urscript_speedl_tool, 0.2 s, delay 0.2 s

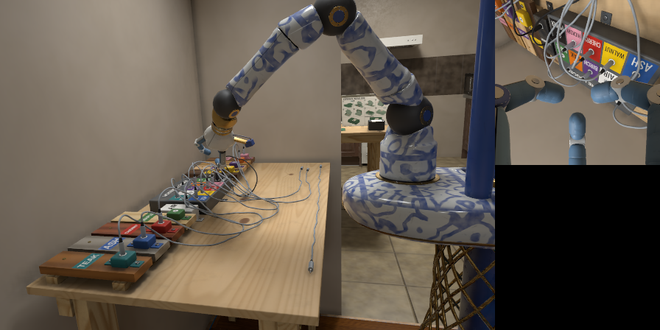R -116 217 1072, -25 67 70, -67 40 -62, 30, tips 0 -23 133, 20 12 133, -20 11 132. Base. Camera 395, -1 23 97, 100 6 0

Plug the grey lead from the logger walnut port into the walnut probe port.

speedl(in_tool([0.082, -0.231, 0.095, -0.02, 0.20, -0.24]), a=5)
rq_move(201)
set_thumb([0.000, 0.000, 0.000])
set_index([0.000, 0.000, 0.000])
set_middle([0.000, 0.000, 0.000])
set_base([0.000, 0.000, 0.00])
